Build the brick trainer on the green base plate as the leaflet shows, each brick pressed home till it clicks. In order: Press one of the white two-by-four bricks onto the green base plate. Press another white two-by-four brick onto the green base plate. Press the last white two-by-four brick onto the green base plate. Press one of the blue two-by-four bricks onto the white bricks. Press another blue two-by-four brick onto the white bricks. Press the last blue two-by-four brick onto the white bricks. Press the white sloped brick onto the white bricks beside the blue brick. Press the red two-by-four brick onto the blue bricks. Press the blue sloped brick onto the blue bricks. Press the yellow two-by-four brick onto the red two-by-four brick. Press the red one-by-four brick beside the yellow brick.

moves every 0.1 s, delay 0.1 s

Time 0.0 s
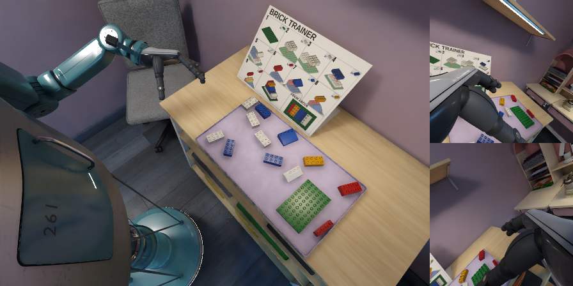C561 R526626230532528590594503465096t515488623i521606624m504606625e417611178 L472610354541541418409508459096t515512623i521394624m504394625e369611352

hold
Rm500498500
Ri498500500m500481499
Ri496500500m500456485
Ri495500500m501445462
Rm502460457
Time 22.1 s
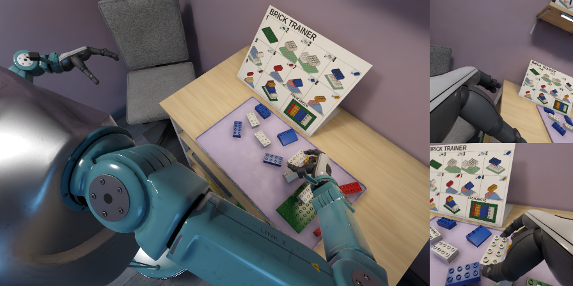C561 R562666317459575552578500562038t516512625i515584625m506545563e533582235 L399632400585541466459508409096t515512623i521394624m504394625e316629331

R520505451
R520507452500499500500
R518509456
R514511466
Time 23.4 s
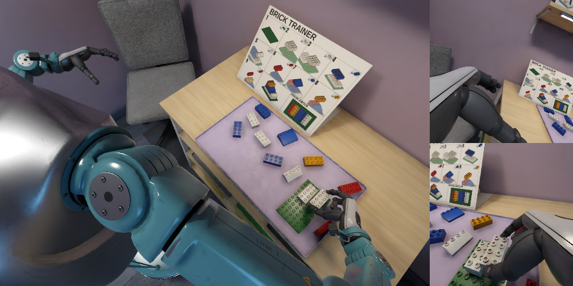C561 R573674290459576551578500563038t516512625i515584625m506545563e530588232 L399632400585541466459508409096t515512623i521394624m504394625e316629331

R498510501
R499507501
R500505501
R499503502
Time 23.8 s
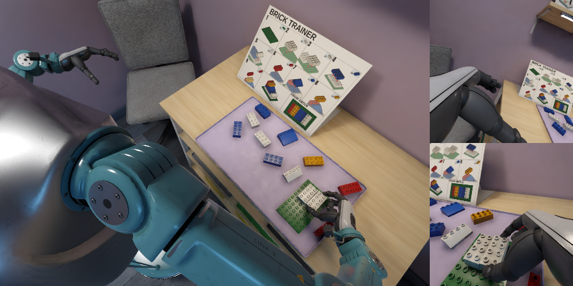C561 R572678290459576551577499564038t516512625i515584625m506545563e529591233 L399632400585541466459508409096t515512623i521394624m504394625e316629331

hold
R498501499
hold
R499501498
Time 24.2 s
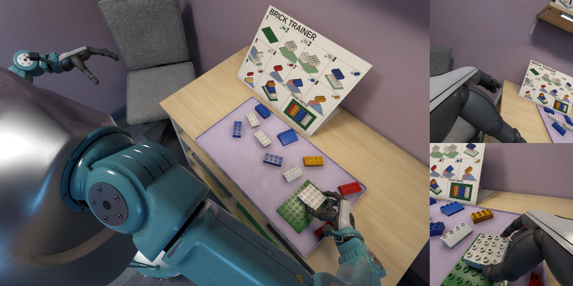C561 R572678291459576551577499563038t516512625i515584625m506545563e529592233 L399632400585541466459508409096t515512623i521394624m504394625e316629331

R501501498
R502502499
R502501500
R502501501
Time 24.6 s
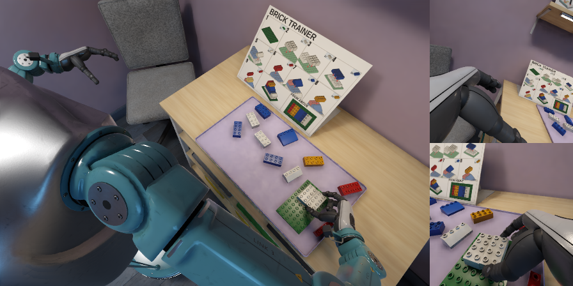C561 R572679290459576551577499564038t517512625i515583625m506545563e529592233 L398632400585541466459508409096t515512623i521394624m504394625e316629331

R501502502
R500503501
R499505499
R499509498
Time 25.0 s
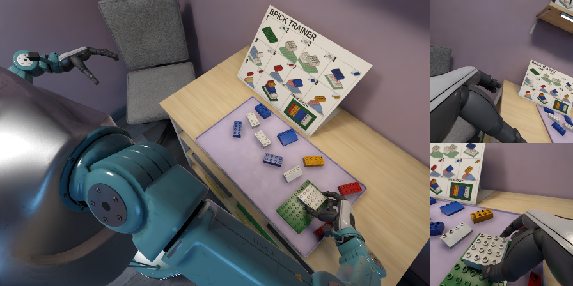C561 R572679291459576551577499564038t517511625i516583625m506545563e529592234 L398632400585541466459508409096t515512623i521394624m504394625e316629331

R499513498
R498515499t498532494
R498514499t499532493i502468493
R499513497
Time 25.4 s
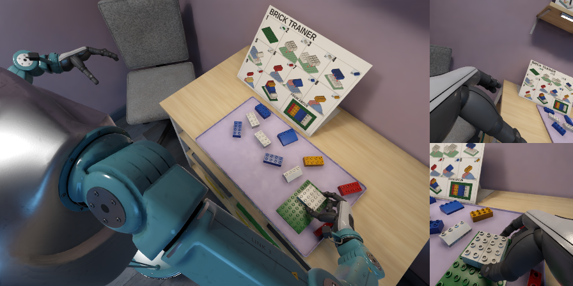C561 R572681290459576551577498564038t519511625i516583625m506545563e529595234 L398632400585541466459508409096t515512623i521394624m504394625e316629331

R498514497
R497514499
R495514500
R497514498
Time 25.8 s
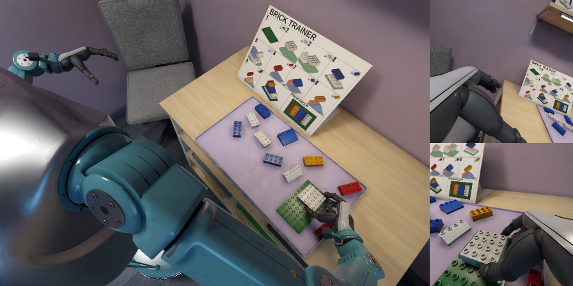C561 R572681290459575551577498564038t521510624i517582625m506545563e528597235 L398632400585540466459508409096t515512623i521394624m504394625e316629331

R498515496
R497515497
R496512499
R497506501
